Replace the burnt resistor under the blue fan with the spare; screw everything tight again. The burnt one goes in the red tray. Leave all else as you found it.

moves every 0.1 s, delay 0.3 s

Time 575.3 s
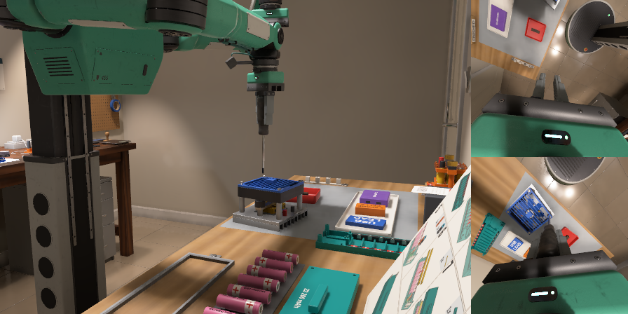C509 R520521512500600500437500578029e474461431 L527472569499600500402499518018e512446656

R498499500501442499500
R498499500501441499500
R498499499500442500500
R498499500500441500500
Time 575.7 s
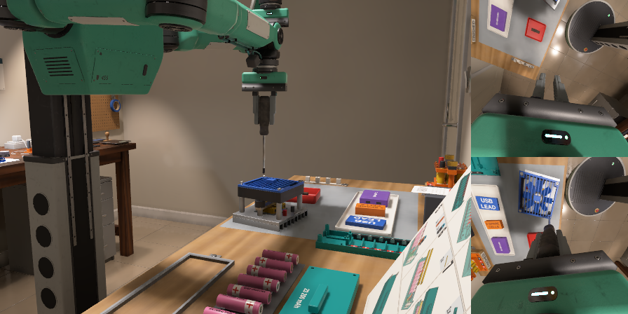C509 R520521512500600499401500512029e475460431 L527472569499600500402499518018e512446656

R498499500501441500500
R498498499501441500500
R499498499501442499500
R499499499500442499500
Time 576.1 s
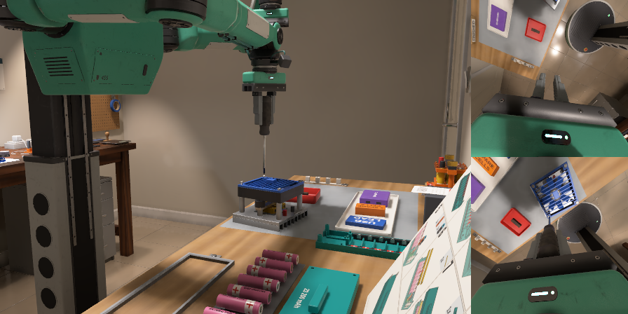C509 R520521512500600500437500423029e475458431 L527472569499600500402499518018e512446656

R498499499500445499500
R498499500500466500500
R498499500500488500500
hold
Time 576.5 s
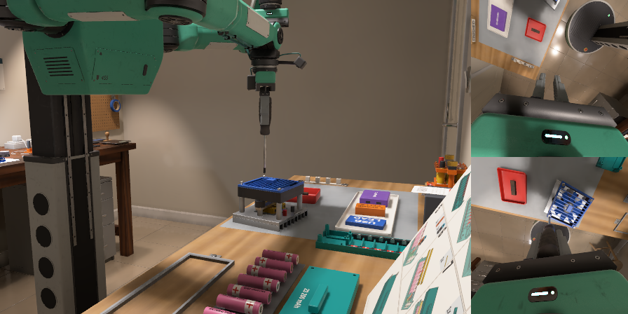C509 R520521512500600500508500400029e475457431 L527472569499600500402499518018e512446656

hold
R498502499
R498505499500504500500
R499505500500524500500
